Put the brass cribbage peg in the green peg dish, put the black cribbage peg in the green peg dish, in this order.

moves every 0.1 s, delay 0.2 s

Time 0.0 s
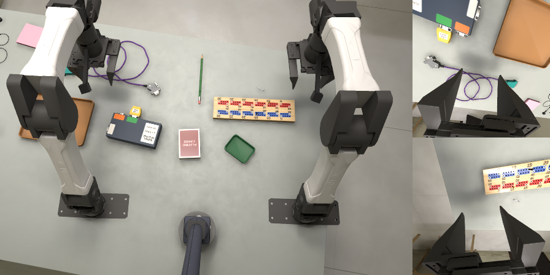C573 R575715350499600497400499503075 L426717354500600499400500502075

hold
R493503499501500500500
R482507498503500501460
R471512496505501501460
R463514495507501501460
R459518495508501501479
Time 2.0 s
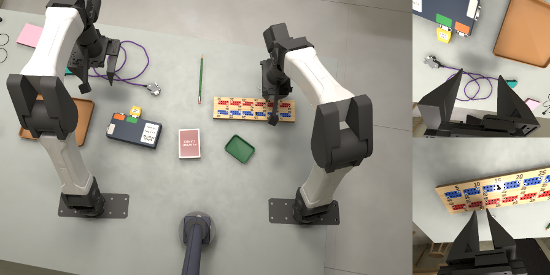C573 R552733347497599512400496505022 L426717354500600499400500502075

R501507499
hold
hold
R500503499500500500478
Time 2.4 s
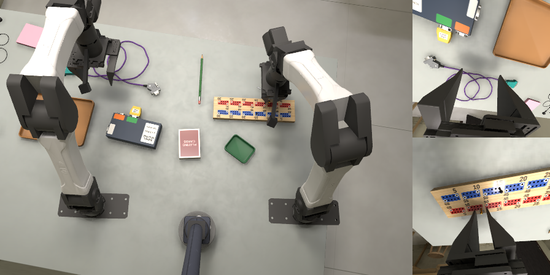C573 R552735347497599512400496505022 L426717354500600499400500502075

hold
hold
R501502499499500499500
hold
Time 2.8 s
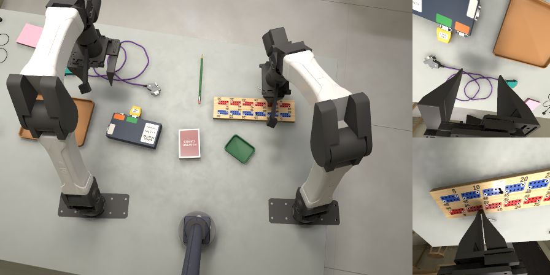C573 R552736347497599512400496505004 L426717354500600499400500502075

hold
R500495500
R500488501
R499481501
R498478498
R491481487
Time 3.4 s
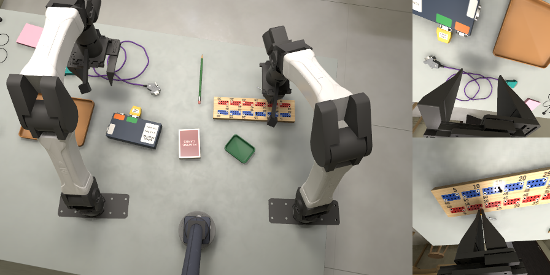C573 R552733348497599511400496505004 L426717354500600499400500502075

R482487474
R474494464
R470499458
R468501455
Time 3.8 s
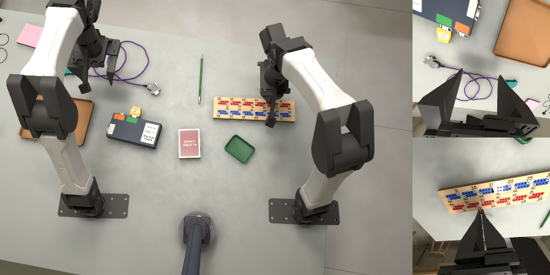C573 R547727341497599511400496504004 L426717354500600499400500502075

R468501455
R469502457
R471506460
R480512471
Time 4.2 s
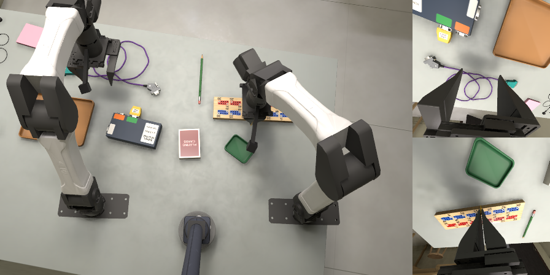C573 R533727324496599511400496504004 L426717354500600499400500502075

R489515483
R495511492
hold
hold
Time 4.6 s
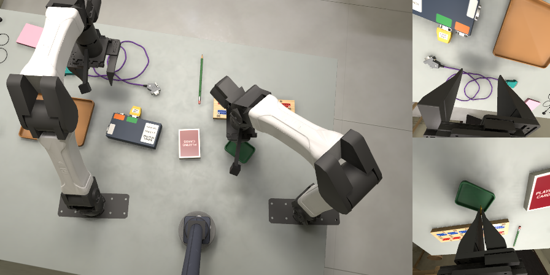C573 R526732314497599511400496505004 L426717354500600499400500502075

hold
R501508499
R501514499
R502514499
R501509500
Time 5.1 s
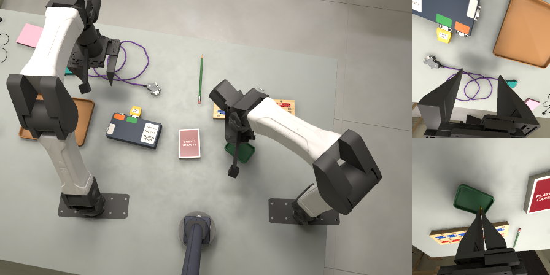C573 R525734313496599511400496505004 L426717354500600499400500502075

hold
hold
R501504500501500499519
hold
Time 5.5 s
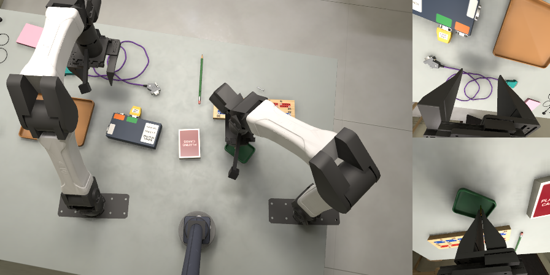C573 R526736313496599511400496505004 L426717354500600499400500502075

hold
R501503501500501500500
hold
R500502500
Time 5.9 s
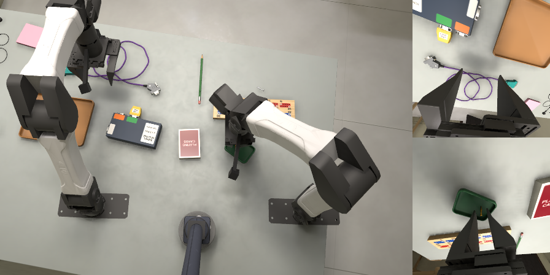C573 R526736313496599511400496505023 L426717354500600499400500502075

hold
hold
R502492502
R504483505
R509476516
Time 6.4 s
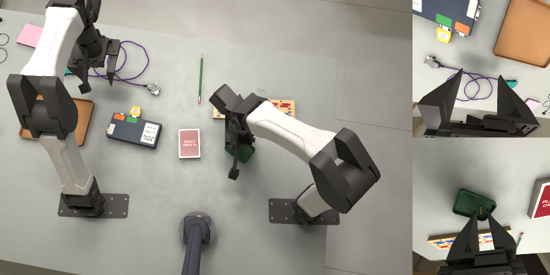C573 R526735313497599511400496505023 L426717354500600499400500502075

R516476528
R522483538
R526494540
R526503538
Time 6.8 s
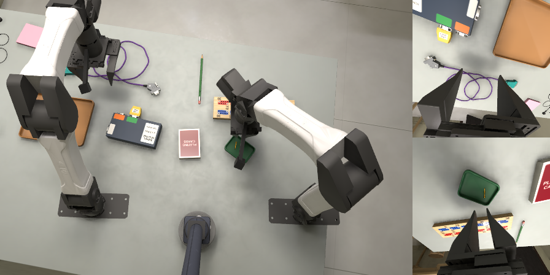C573 R532727322497599512400496505023 L426717354500600499400500502075

R524506534
R517508525
R511509516
R506507508
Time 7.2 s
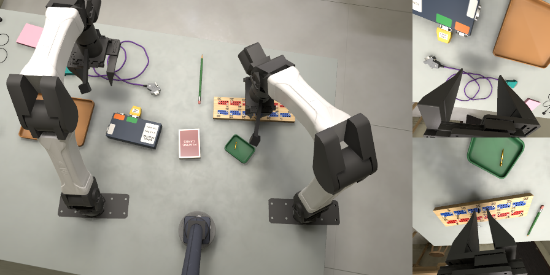C573 R542730336497599512400497505023 L426717354500600499400500502075

hold
hold
hold
R498505501
R497510502498500501500
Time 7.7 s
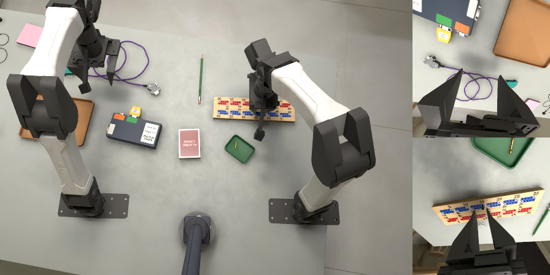C573 R543731337497599512400497505023 L426717354500600499400500502075

R498511501
R498510500498499500500
R500507501
R499506501
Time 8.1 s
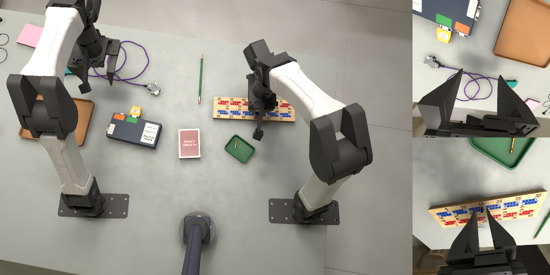C573 R542734337497599510400497505023 L426717354500600499400500502075

hold
R500503499
hold
hold
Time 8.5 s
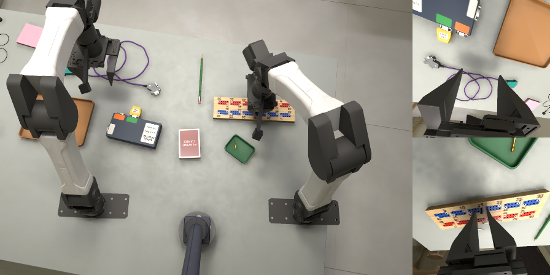C573 R542735338497599510400497505023 L426717354500600499400500502075

R499502499499500500478
hold
hold
hold
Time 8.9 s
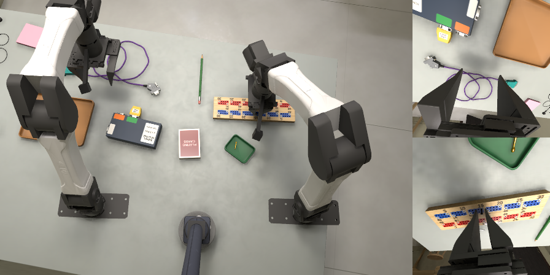C573 R542735338497599510400497505004 L426717354500600499400500502075

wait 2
R499496500
R499489501
R499481501
R497477498
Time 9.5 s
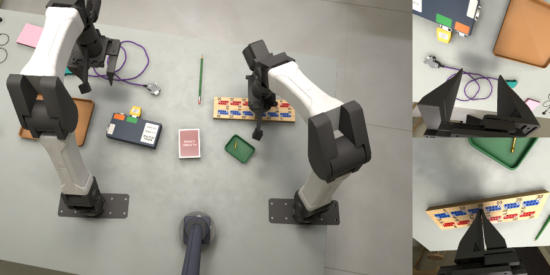C573 R542733338497600509400497505004 L426717354500600499400500502075

R494481486501500501500
R489487472
R484493458
R483498450
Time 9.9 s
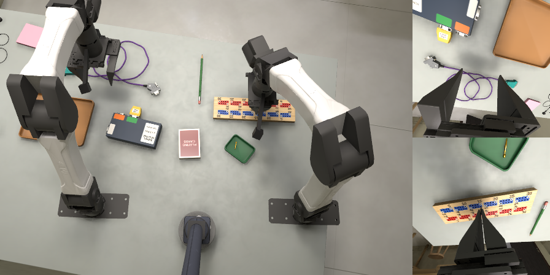C573 R539727331496599510400496504004 L426717354500600499400500502075

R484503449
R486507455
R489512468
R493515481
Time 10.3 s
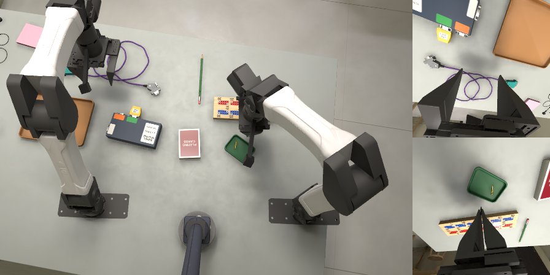C573 R532728313496599509400496504004 L426717354500600499400500502075

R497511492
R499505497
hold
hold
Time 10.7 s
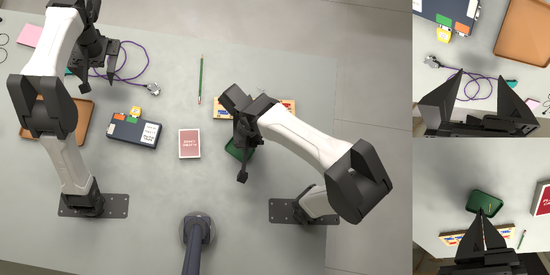C573 R531732309496600509400496505004 L426717354500600499400500502075

R500507501
R499513503
R500513502
R500509500
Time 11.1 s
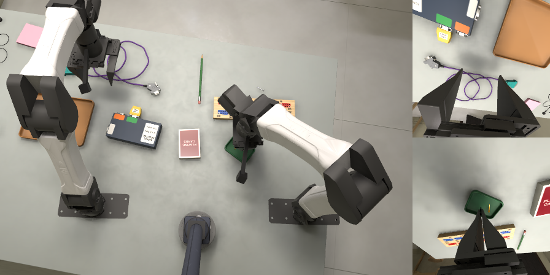C573 R530735310496599509400495505004 L426717354500600499400500502075

hold
hold
hold
R501503500500500499518
hold
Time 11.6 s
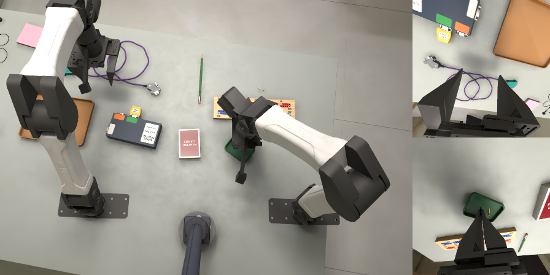C573 R530736310496599510400495505004 L426717354500600499400500502075

hold
hold
hold
hold
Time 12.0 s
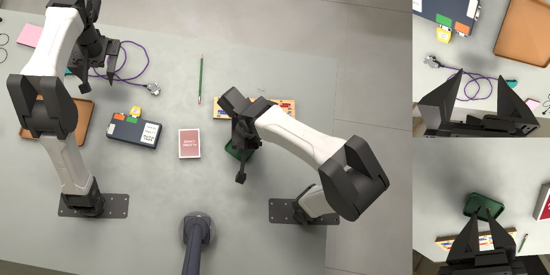C573 R530736310496599509400495505022 L426717354500600499400500502075

R501493500
R501482500
R503469503
R505459507
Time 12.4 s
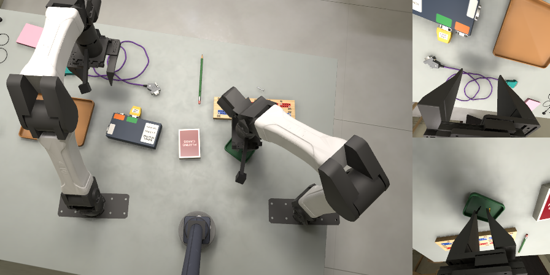C573 R530733309497600509400496505022 L426717354500600499400500502075

R511458513
R518463518
R520472518
R517478514
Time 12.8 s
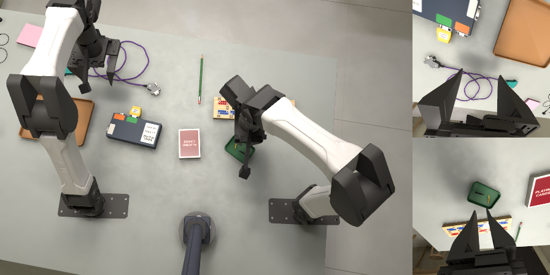C573 R533720313496599509400496505022 L426717354500600499400500502075

R510487508
hold
hold
R500499500
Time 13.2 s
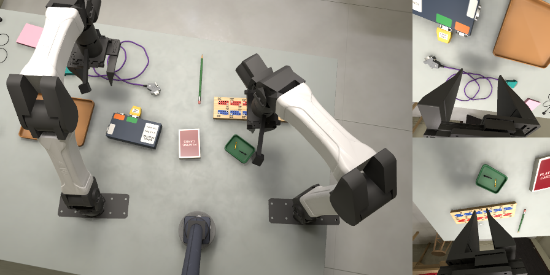C573 R539713317497599510400497505022 L426717354500600499400500502075

hold
hold
hold
hold
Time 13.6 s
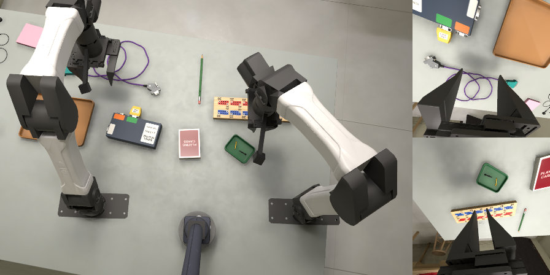C573 R539713318497599510400497505022 L426717354500600499400500502075

hold
hold
hold
hold
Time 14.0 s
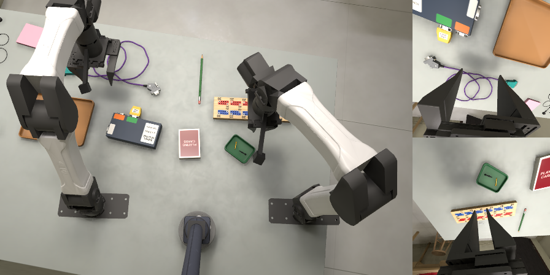C573 R539713318497599510400497505022 L426717354500600499400500502075

done
